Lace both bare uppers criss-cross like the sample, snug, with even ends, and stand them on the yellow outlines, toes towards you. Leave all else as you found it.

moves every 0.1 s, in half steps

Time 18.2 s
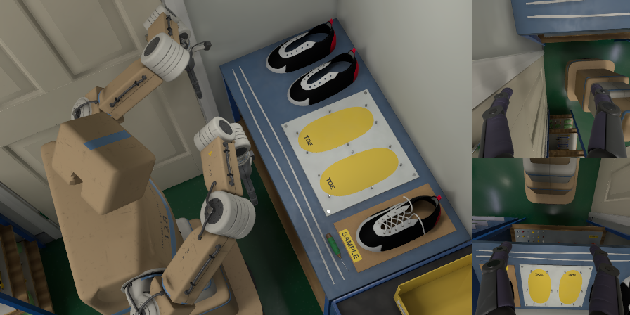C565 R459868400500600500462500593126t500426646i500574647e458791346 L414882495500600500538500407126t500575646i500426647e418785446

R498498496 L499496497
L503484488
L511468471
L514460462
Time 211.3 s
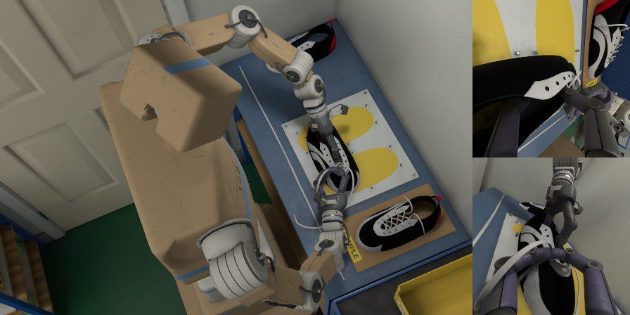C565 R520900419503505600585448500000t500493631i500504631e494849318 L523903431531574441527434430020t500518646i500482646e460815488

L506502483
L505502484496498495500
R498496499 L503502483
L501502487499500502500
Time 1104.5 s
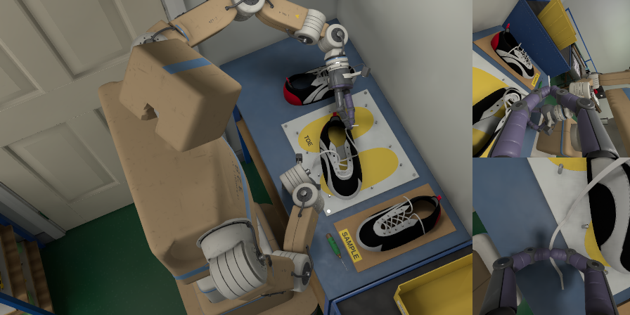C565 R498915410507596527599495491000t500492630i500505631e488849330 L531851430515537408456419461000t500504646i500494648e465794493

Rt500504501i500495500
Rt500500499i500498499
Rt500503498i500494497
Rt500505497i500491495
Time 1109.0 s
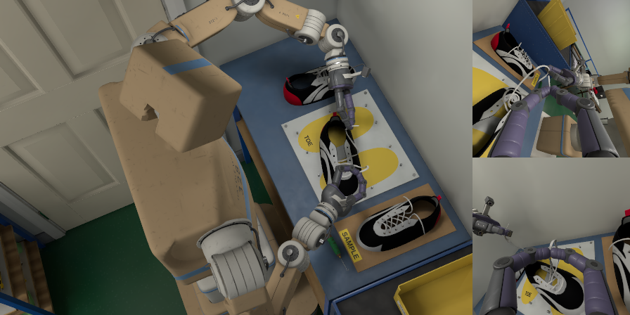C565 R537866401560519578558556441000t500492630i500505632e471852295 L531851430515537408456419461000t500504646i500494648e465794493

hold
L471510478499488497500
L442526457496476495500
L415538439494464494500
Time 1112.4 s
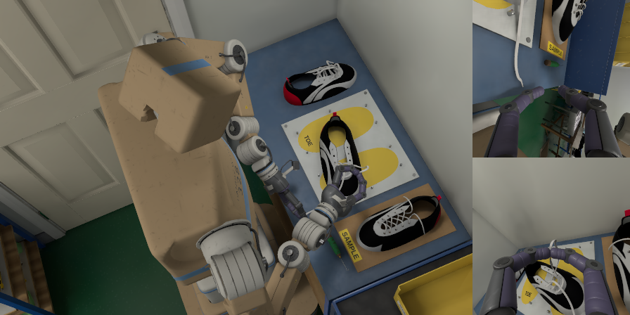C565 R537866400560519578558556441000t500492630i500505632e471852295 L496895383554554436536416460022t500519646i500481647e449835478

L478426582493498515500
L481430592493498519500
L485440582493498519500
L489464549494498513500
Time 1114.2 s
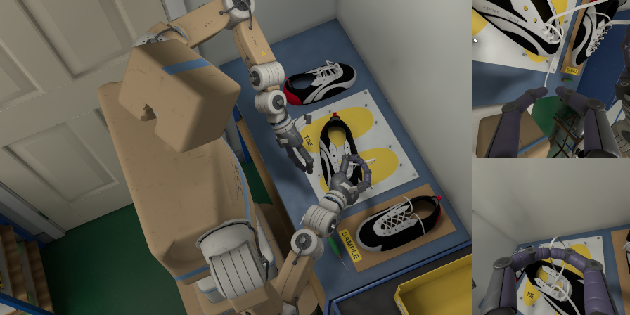C565 R542870411553530579555560441000t500492630i500505632e479852302 L503885415534579449559440446013t500516645i500486645e457805497

R524530564491492518500i500493495 L563506604504492566500
R519528554494494510500t500505497i500492495 L555498602486480564500
R515530544496496507500i500491494 L536494579481480547500
R512528538497496505500t500506497 L520492545485484524500
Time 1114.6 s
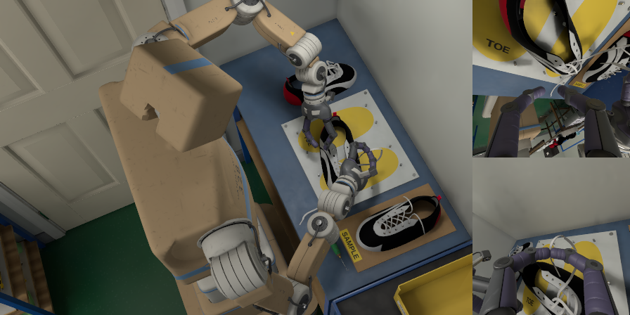C565 R547878422548537580552562441000t500492630i500505632e486852314 L513886433508583445583464457020t500519646i500482647e464797493

R509524527498498503500 L506496518492492509500
R506518518t500505497i500492495
R503508507
R500500500t500503498i500495497
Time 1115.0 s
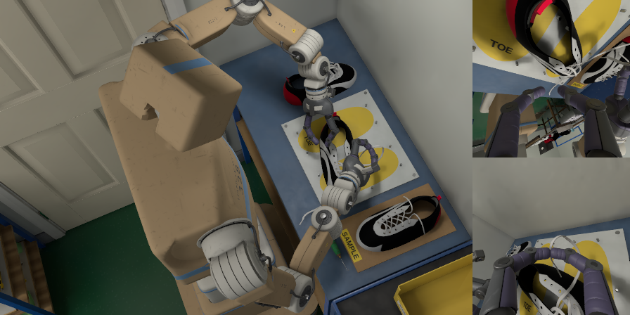C565 R548881426547538580552562440000t500492630i500505632e488851319 L513886435507582443585465460020t500519646i500482647e464797493

R498498499
hold
L498496499
hold
hold
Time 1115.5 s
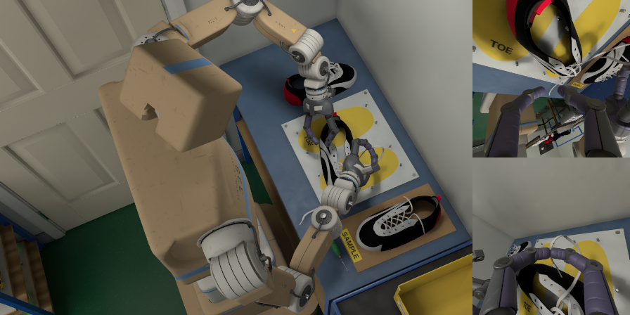C565 R548881426547538580552562440000t500492630i500505632e488851319 L514886435507582443585465460020t500519646i500482647e464797493

hold
R494506491508512510500
R489516484517524518500e462510505
R485522479525534525500i500494496e443514512
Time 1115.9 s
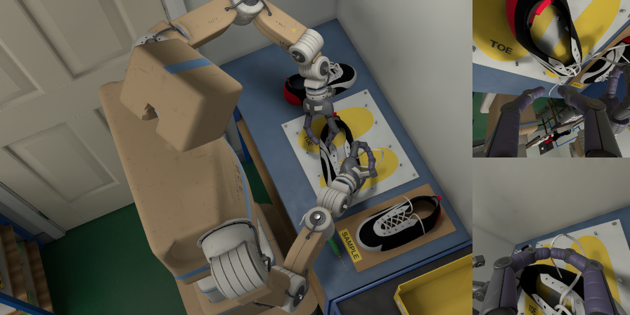C565 R547884424552536577540570441000t500492630i500505632e484852320 L514886435507582443585465460020t500519646i500482647e464797493

R485522479525538525500e439512519
R488518481518530520500
R491512488511520513500
R497506493506510506500
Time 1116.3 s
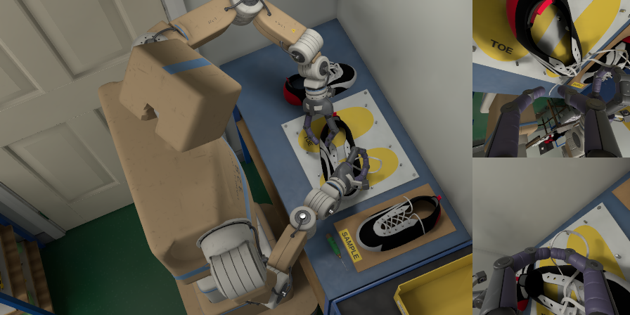C565 R545887421562534571519581444000t500492630i500505632e474854322 L513886435507582443585465460020t500519646i500482647e464797493

hold
hold
hold
hold
R493498500503506502500
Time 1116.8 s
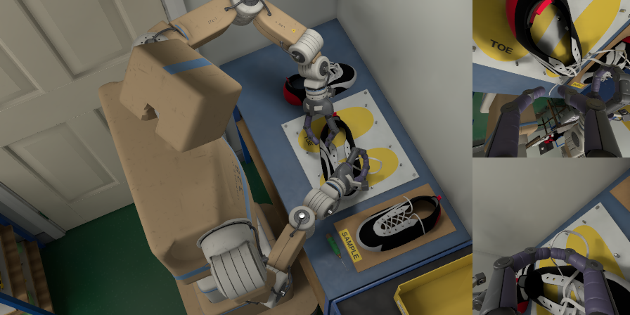C565 R545888421562534571519581445000t500492630i500505632e473854323 L514886435507582443585465460020t500519646i500482647e464797493

R488500500505512503500
R489500498505512503500
hold
R498498496
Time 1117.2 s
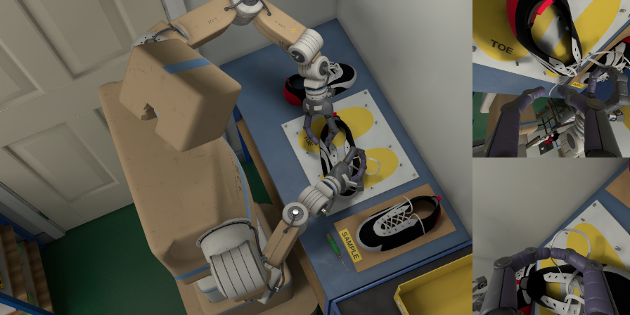C565 R544888421566533567514583446000t500492630i500505632e469854326 L513886435507582443585465460020t500519646i500482647e464797493

hold
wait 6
R499500497
R498502499
R497504498
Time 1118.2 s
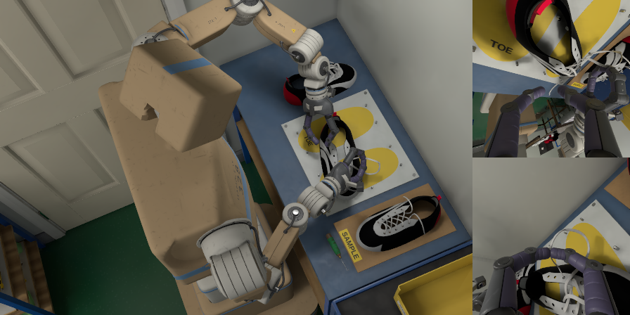C565 R544889421566533567514583446000t500492630i500505632e469854326 L514886435507582443585465460020t500519646i500482647e464797493

R494504499
R491508499
R490508501
R491508499
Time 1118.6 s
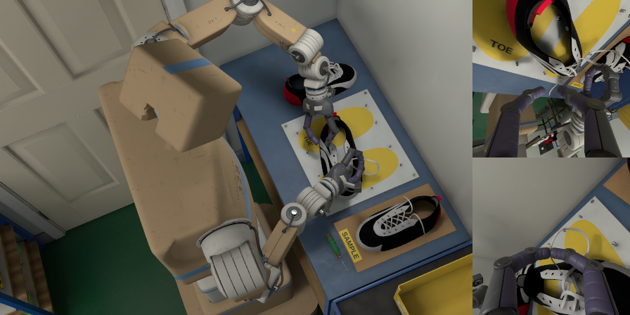C565 R542890421566533567514583446000t500492630i500505632e469854326 L514886435507582443585465460020t500519646i500482647e464797493

R494504499
hold
R497498498
hold
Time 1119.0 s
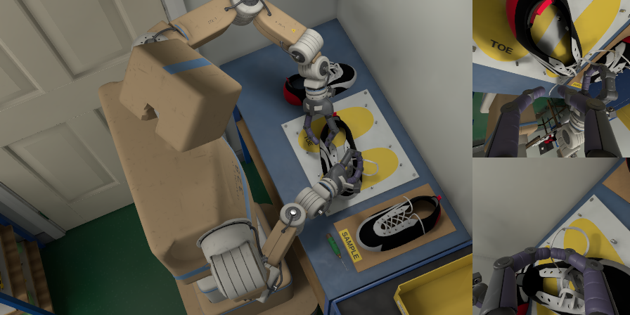C565 R542892421566533567513583446000t500492630i500505632e468854326 L514886435507582443585465460020t500519646i500482647e464797493

hold
hold
R495500497496500502500
R490502496494498506500
R492504502489492510500
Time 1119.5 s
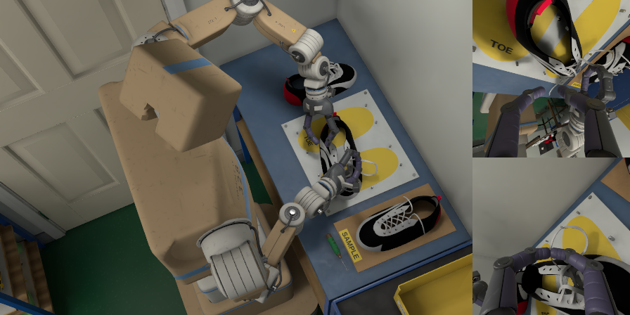C565 R541892421565536567512582444000t500492630i500505632e468854326 L514886435507582443585465460020t500519646i500482647e464797493

R496508507487488513500
R499508509481486519500
R499508509476482523500e526494518
R498504508476480523500e524492526
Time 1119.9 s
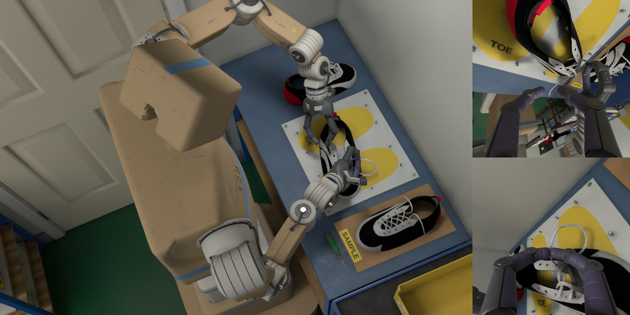C565 R540895423550554567508575434000t500492630i500505632e472853327 L514886435507582443585465460020t500519646i500482647e464797493

R493504507475480525500e520490536
R493510503474480524500e530488539
R493512503473480525500e540484541
R497512501480484521500t500504498i500493496e541484532
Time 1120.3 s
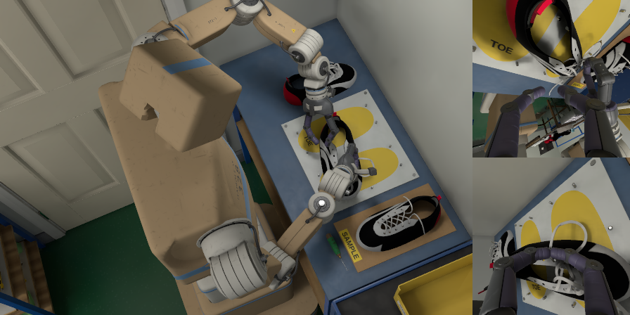C565 R538898425531573562505563423000t500492630i500505632e477851334 L514886435507582443585465460020t500519646i500482647e464797493

R498508499487490513500t500504497i500493495e534486521
R498504496493494507500t500504498i500493496
Rt500503498i500494496
hold
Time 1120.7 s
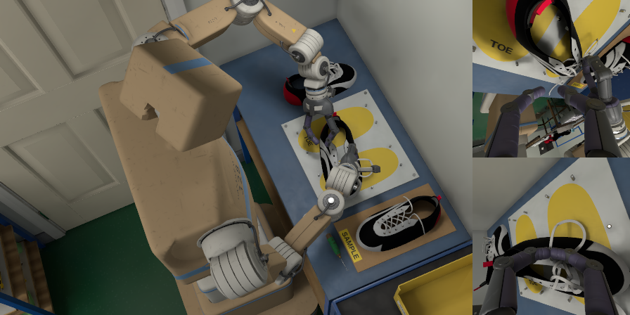C565 R538899424525576559506560420000t500492630i500505632e481850336 L513886435507582443585465460020t500519646i500482647e464797493

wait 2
R500498496
R501500494
R500500493
hold
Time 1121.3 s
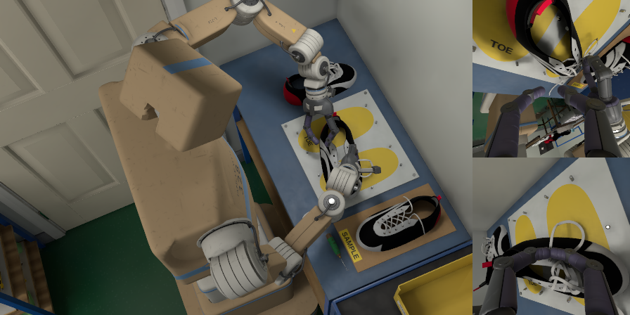C565 R538900424525576559505560420000t500492630i500505632e481850336 L514886435507582443585465460020t500519646i500482647e464797493

Re496498507
hold
hold
hold
hold
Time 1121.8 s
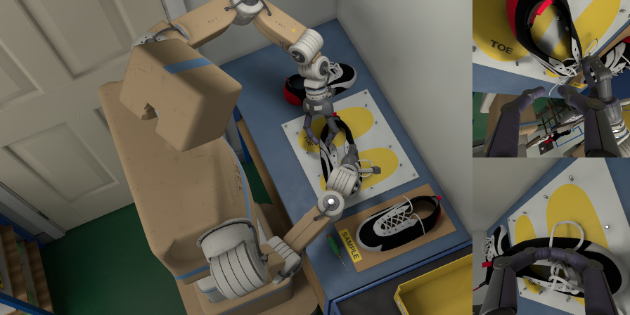C565 R538900424525576559506560420000t500492630i500505632e481850337 L514886435507582443585465460020t500519646i500482647e464797493

L503496495508512491500t500499500i500501500
L507496493515524479500t500495498i500507497
L512492488523534470500t500499500i500501500
L513492487526542465500t500494498i500509497
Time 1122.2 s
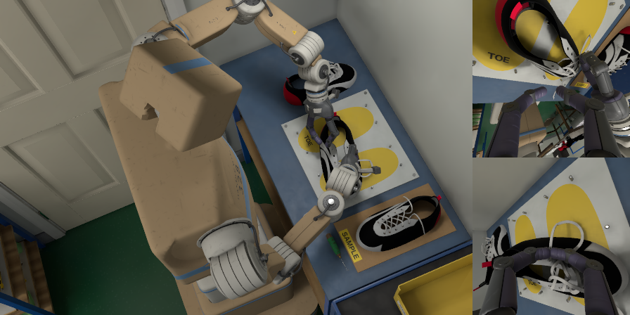C565 R538900424525576559505560420000t500492630i500505632e481850337 L515885434510586450573459445013t500516645i500486645e466794491

L515492488531548460500t500490496i500515494
L516494489531550460500t500498500i500503500
L519496493531552460500t500505502i500493503e525472475
L520500498529550468500
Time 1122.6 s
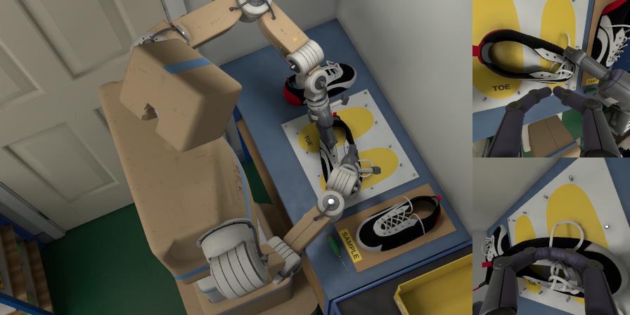C565 R538900424525576559505560420000t500492630i500505632e481850337 L518885432519591462541457419001t500511644i500493643e470789487

L523506505522546479500
L526512511516540489500
L530520520508534498500
L530522523502528504500
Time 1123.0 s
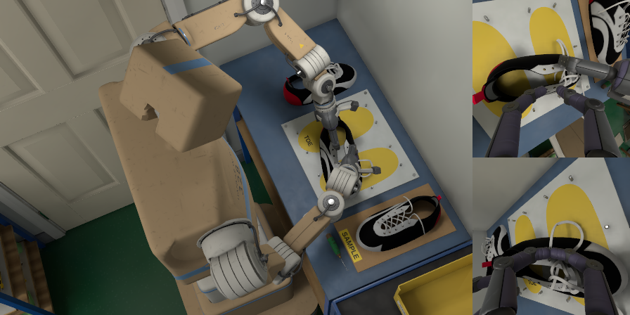C565 R538900424525576559505560420000t500492630i500505632e481850337 L525888435519593468505467406015t500516646i500485646e474788481

L518514516500518504500
L506502506
hold
hold
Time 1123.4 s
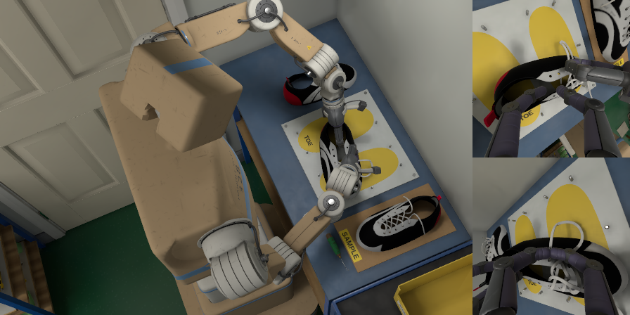C565 R538900424525576560505560420000t500492630i500505632e480850337 L527890437514593467498466406015t500516646i500485646e476789478

hold
hold
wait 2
L498508496497500501500
L499522497
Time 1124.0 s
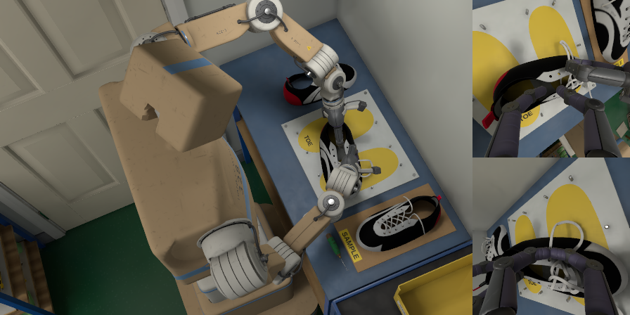C565 R538900424525576559506560420000t500492630i500505632e481850337 L527891437514593466498465406015t500516646i500485646e476790478

L497534498496502502500
L498536496495502501500
L500532493489504498500
L501526491486506496500
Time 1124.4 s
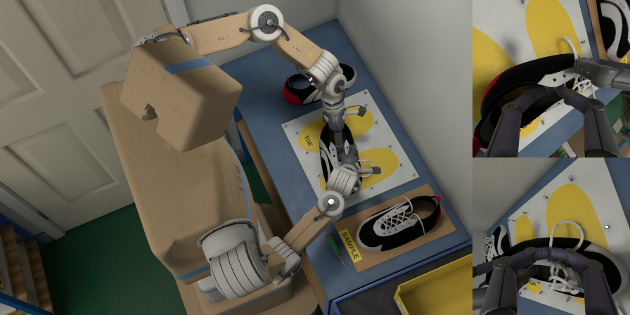C565 R539900424525576559505560420000t500492630i500505632e480850337 L528899436513591460496460408015t500516646i500485646e476797476

L501516487479508492500
L502508482471512489500
L503504480468514487500
L504500479469514486500
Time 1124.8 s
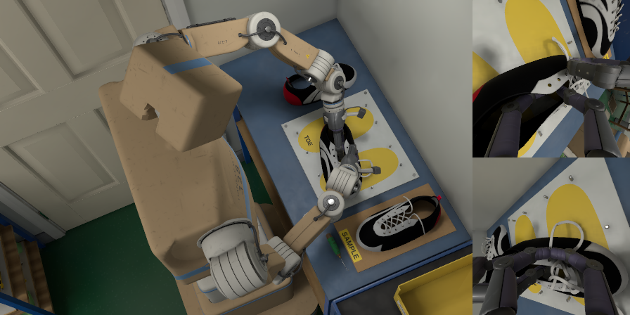C565 R538900424525576559505560420000t500492630i500505632e480850337 L529901433514582444487446417015t500517646i500485646e473805476

L502500478475510487500
L503500480484506492500
L500504481490504496500
L499506483
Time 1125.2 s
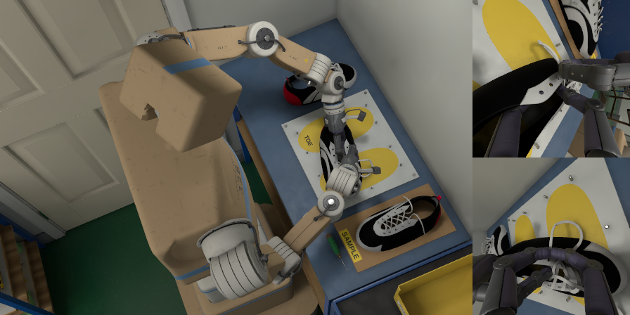C565 R538900424525576559505560420000t500492630i500505632e481850337 L529902428515573433479436426015t500517646i500485646e472811474

L499504486
L500504488
L497502493499498497500
L497498498500498493500
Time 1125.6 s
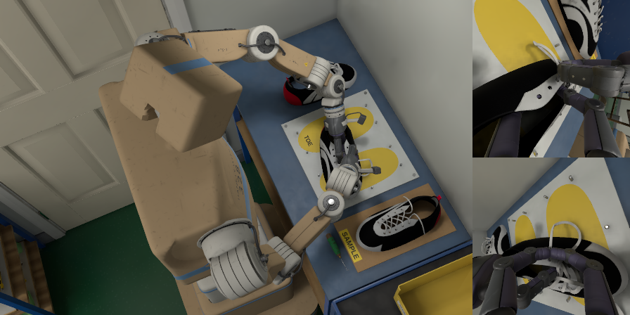C565 R538900424525576560505560420000t500492630i500505632e481850337 L530903427516572433479436426015t500517646i500485646e472813472

hold
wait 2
L498496499
L497496501t500496500i500505500
hold
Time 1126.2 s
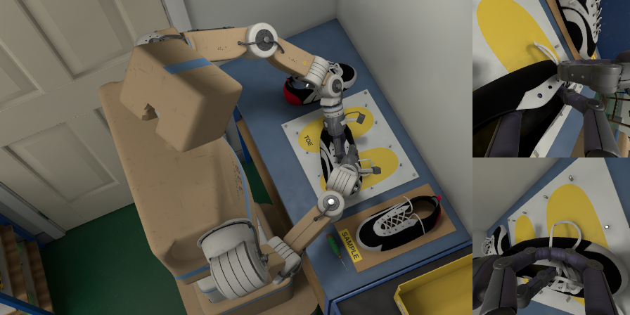C565 R538900424525576559505560420000t500492630i500505632e480850337 L530903427518572433478436426014t500516646i500485647e471813474

Lt500496500i500505500
Lt500496500i500505500
Lt500496500i500505500
Lt500496500i500505500
Lt500496500i500505500
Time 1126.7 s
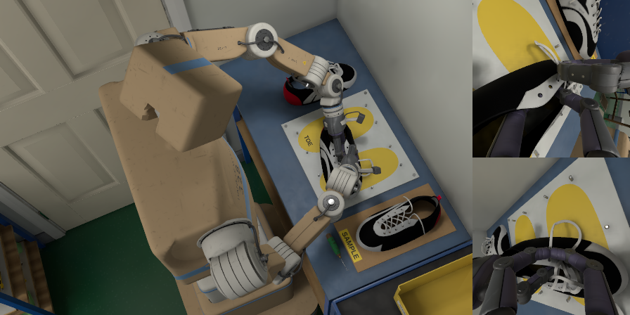C565 R538900424525576559505560420000t500492630i500505632e480850337 L530903427518572433478436426000t500509646i500492647e471813474

Lt500495500i500506500
Lt500494499i500507499
Lt500497499i500505499
Lt500489495i500515493
Lt500482491i500525486
Lt500477488i500532480
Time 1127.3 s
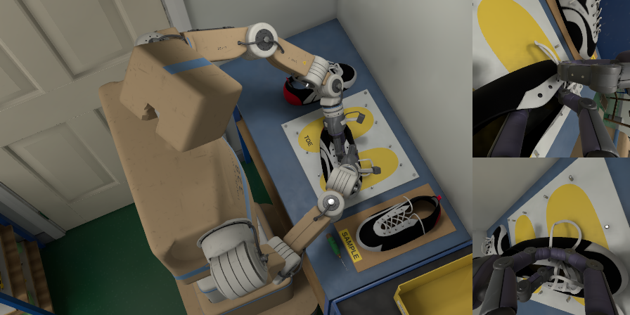C565 R538900424525576559506560420000t500492630i500505632e480850337 L530903427518572433478436426000t500508647i500494648e471813474

hold
hold
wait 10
L494498499
Rt500504498i500493496
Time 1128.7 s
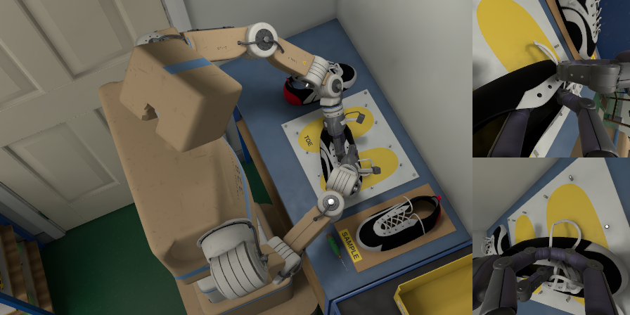C565 R538900424525576559506560420000t500492630i500505632e480850337 L530903427518572433477436426000t500506646i500496647e471813474

Rt500504497i500493495
Rt500505497i500492495
Ri500491494
Rt500506496
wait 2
Rt500505497i500492494
Rt500500498i500499497
Rt500495499i500507498
Rt500493500i500510499
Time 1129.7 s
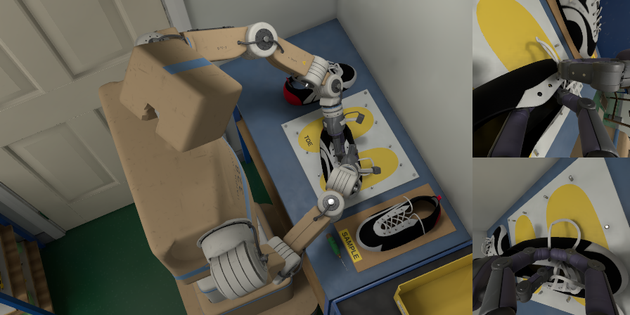C565 R539900424525576560505560420002t500489629i500507630e480850337 L529903427518572433478436426000t500506646i500496647e471813474

Rt500493501
Rt500496501
R498498499t500499500 L498496499
hold
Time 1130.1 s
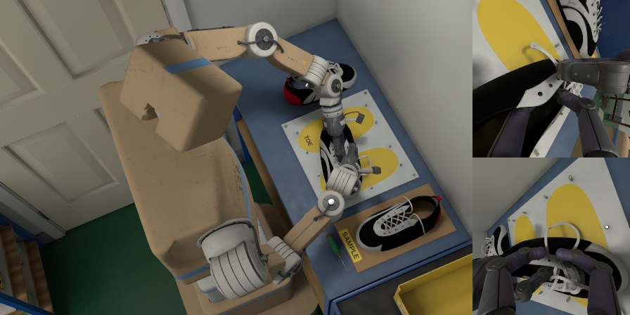C565 R539900424525576559505560420014t500484630i500515630e481850337 L529903427518572433478436426000t500506646i500496647e471813474

R499496497
R499492495
R499486490
R499480483
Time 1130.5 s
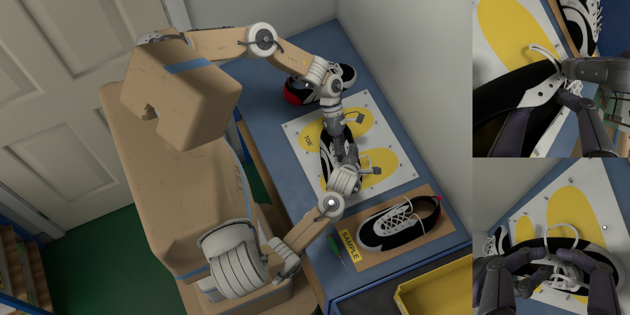C565 R539898423525576559505560420014t500485630i500515630e480850336 L529903427518572433478436426000t500506646i500496647e471813474

R495474474499496490500
R490468463498490476500e471516463
R488472455498484461500t500490500i500510500
R484482453498478450500
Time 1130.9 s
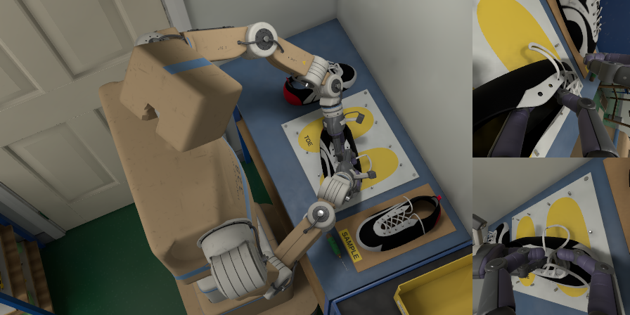C565 R537893415535571561523556421023t500480630i500519631e475853329 L529903427518572433478436426000t500506646i500496647e471813474

R482504454499472436500
R479530454498468423500
R481546458497470425500
R487548468497476440500
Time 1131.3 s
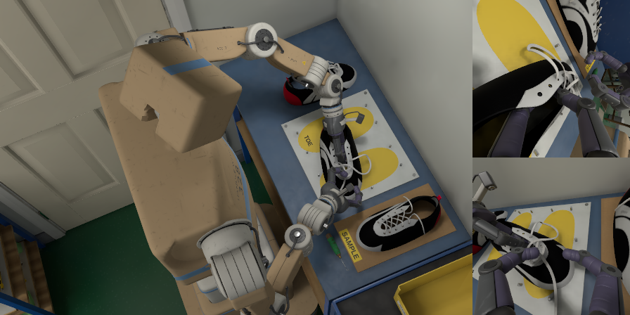C565 R534899407552552568562532428034t500474630i500525631e472854309 L529903427518572433478436426000t500506646i500496647e471813474

R495538490500484462500
R502528508500492481500
R504516516
hold
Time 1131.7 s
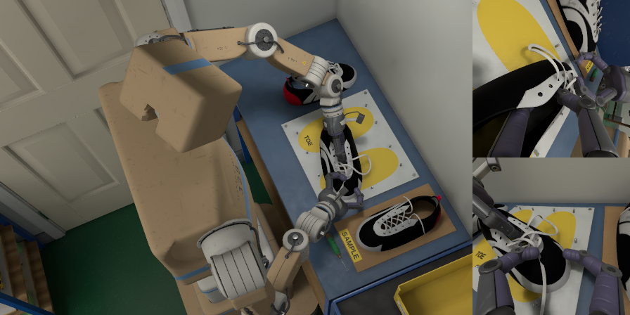C565 R534904408554546571569524432034t500474630i500525631e472854310 L529903427518572433478436426000t500506646i500496647e471813474

hold
hold
hold
R498500499
hold
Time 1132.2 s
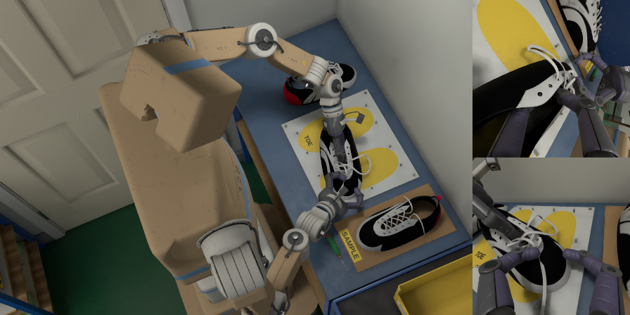C565 R534904408554546571569524432034t500475630i500525631e472854310 L529903427518572433478436426000t500506646i500496647e471813474

R498500499
R498500499
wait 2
R498500499
R498502499
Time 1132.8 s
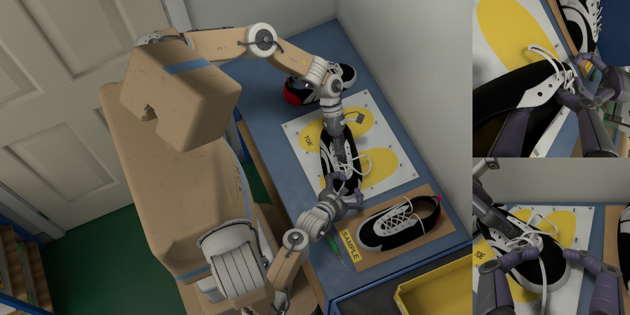C565 R534904408554546571569524432034t500475630i500525631e472854310 L529903427518572433478436426000t500506646i500496647e471813474

hold
R498504499
hold
hold
Rt500500501 L497492501498500503500
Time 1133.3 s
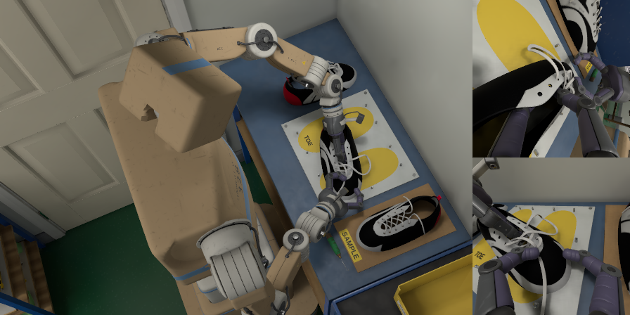C565 R534905408554545571569524432034t500475629i500525631e473854311 L529903427518572433478436426000t500506646i500496647e471813474

R498504499 L495486501499498506500
L493480503499492513500
L493476507499488521500
L494474510503484530500
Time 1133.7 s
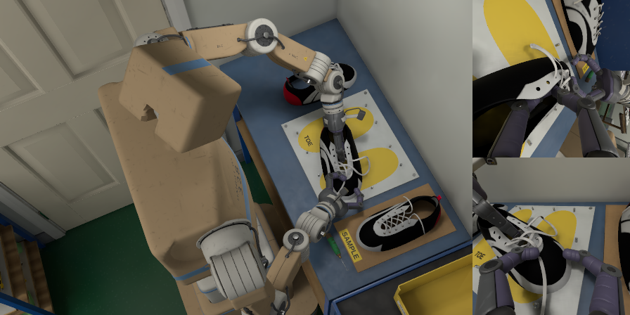C565 R534905408554545571569525432034t500474629i500525631e473854311 L528899429514573433490434426000t500506646i500496647e471810475

Rt500500502 L495470509506480536500
L496464502512478531500
L498462496514478523500
L499458490513476517500
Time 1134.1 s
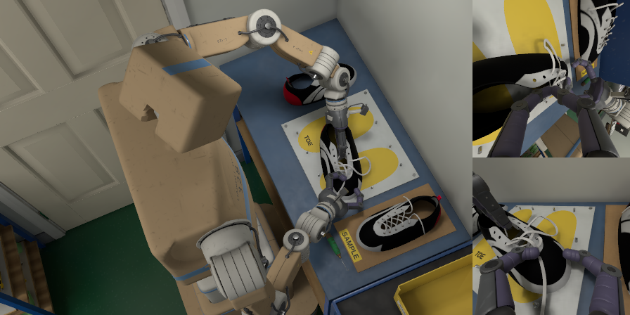C565 R534905408554545571569525432034t500475630i500525631e473854310 L528893429508580441515441421000t500506646i500496647e474803476

L500460484503472518500
L503462476482466526500
L504468470462460535500
L505470465450454544500
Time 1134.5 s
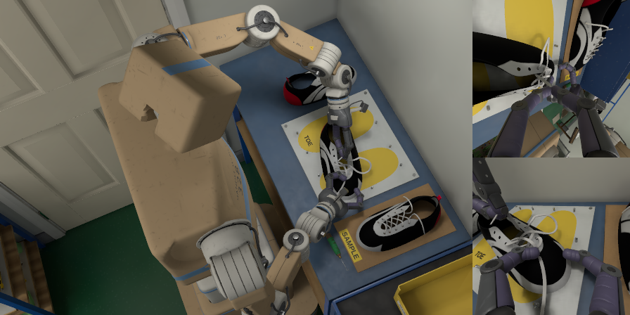C565 R534905408554545571569525432034t500475630i500525631e473854310 L529886424508573432547437438000t500506646i500496647e474802477

Rt500499501 L506472464447454548500
L504470463452454552500
L505470461456456557500
L506472459459458564500
